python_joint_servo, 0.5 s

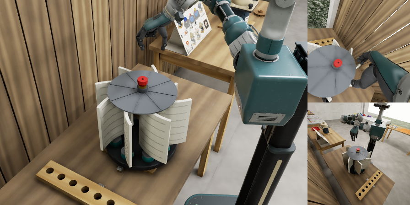R joints 130 71 -96 134 88 -89 65, 408 -200 1182, 0 -1 -100, 100 -4 0, 61, tips 15 9 124, 24 85 125, 7 85 125, -10 40 66, -21 39 59. Torso joints 712. Base. Camera 416 863 1801, -2 -76 -64, -100 -1 4
arm.servo_j([2.268, 1.238, -1.676, 2.336, 1.529, -1.550, 1.127])
arm.gripper.move(0.061)
arm.move_thumb(0.015, 0.009, 0.124)
arm.move_index(0.024, 0.085, 0.125)
arm.move_middle(0.007, 0.085, 0.125)
arm.move_ring(-0.010, 0.040, 0.066)
arm.move_little(-0.021, 0.039, 0.059)
torso.move(0.712)
base.move(0.000, 0.000, 0.000)

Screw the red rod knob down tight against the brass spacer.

finish()
